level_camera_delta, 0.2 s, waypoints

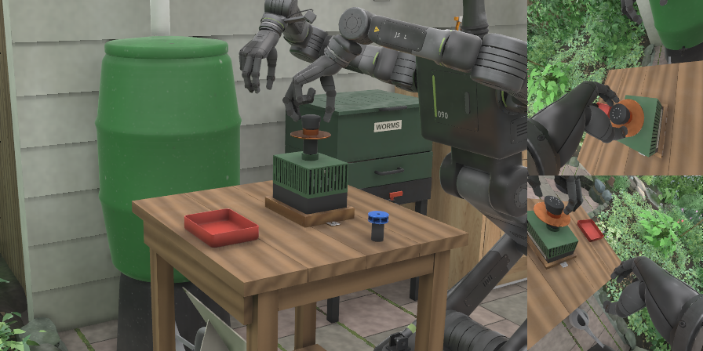R -3 265 1856, 0 100 0, -58 0 -82, 48, tips 15 16 125, 24 78 126, 6 78 125, -10 40 66, -22 39 59. L 108 293 1607, 1 100 0, 95 -1 -32, 52, tips 15 -13 124, 24 -80 125, 7 -80 125, -10 -40 64, -22 -40 58. Base. Camera 519, 0 26 97, 100 -1 0

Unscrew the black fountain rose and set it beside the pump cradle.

R500500500500500500499t500499500i500500500m500500500r500500500l500500500 L499500500500554501499t500500500m500500500r500500502l501500501 B500500500
